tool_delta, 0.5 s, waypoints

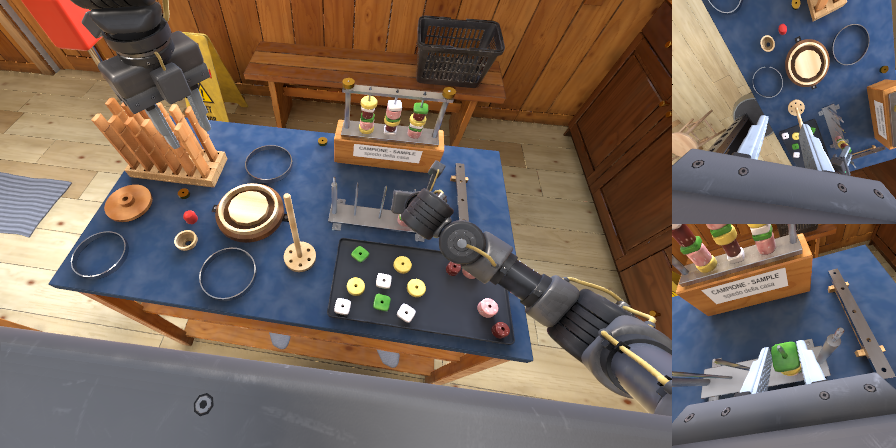R 191 637 475, 11 70 70, 99 0 -15, 36. L -227 335 379, 0 100 0, 71 0 70, 44. Base. Head 7 58. Camera 756, 0 85 53, 100 0 0

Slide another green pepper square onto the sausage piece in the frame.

R494499504500499500494 L501500500 B500500500 E500500
